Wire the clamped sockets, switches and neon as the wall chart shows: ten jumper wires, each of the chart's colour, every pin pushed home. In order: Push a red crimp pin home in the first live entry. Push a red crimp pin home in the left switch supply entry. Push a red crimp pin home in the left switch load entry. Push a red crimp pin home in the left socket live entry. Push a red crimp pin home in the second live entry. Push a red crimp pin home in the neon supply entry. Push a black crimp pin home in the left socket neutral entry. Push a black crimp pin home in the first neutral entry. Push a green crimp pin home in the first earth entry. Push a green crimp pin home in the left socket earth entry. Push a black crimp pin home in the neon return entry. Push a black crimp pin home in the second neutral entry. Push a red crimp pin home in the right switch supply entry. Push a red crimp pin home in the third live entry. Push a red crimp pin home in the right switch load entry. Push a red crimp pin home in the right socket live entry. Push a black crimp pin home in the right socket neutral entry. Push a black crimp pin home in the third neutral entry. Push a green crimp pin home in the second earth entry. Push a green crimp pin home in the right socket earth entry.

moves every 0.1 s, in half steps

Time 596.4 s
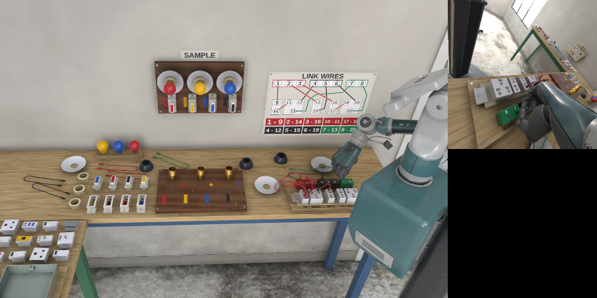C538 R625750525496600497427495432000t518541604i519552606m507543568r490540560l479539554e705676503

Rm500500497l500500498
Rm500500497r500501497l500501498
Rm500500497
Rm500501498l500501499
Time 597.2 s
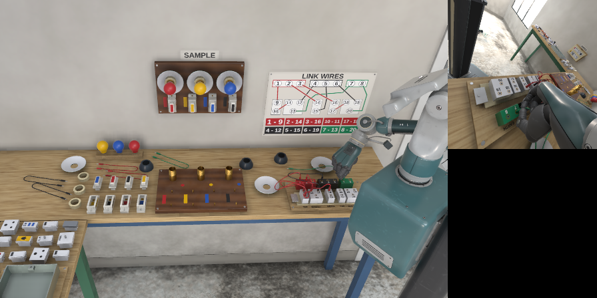C538 R625750525496600497427495432000t518541604i519553605m507545563r490542556l478541551e705676504

R503530497
Rr500501499
R503528497
R503514497
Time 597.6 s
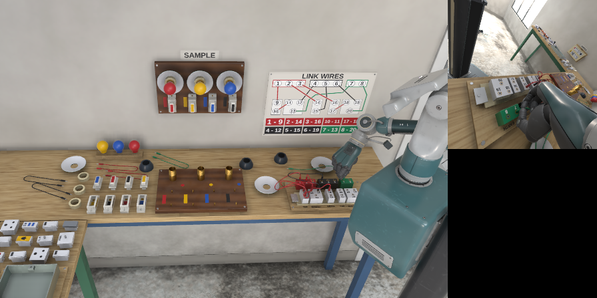C538 R625750525496600497427495432000t518542604i519553606m507545563r490543556l478542551e705676504

R503502497
R503494497
R501492496
Ri506475480
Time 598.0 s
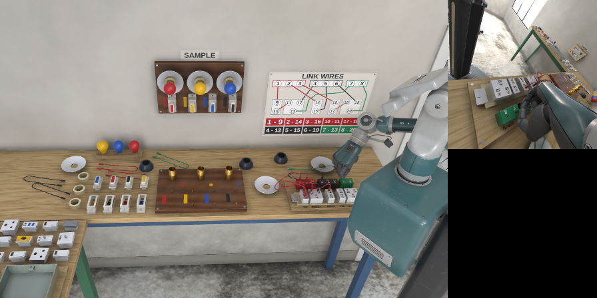C538 R626749526497600496427495432000t518542606i519552608m507545563r490543556l478542551e706675503

Rt505525479i506475479
Rt505525478
hold
Rt505525479
Rt503518486i504482486m500500502r500499502l500499501
Rt501504495i501496495m500500504r500499504l501498506
Rt500492500i499507500m500498508r500498508l501498505
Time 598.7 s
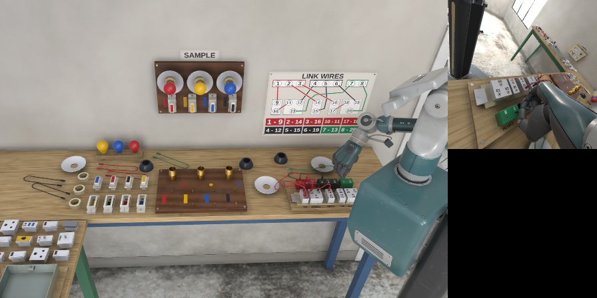C538 R626749525496600497427495432000t518542605i519553607m507544566r490542559l478540554e706675503

Rt500490500i499509500m500499509r500499505l501499507
Rt500490501i499510501
Rt500495501i499505501r500500502l500500502
Rt500499501i500501501m499500503l500500501
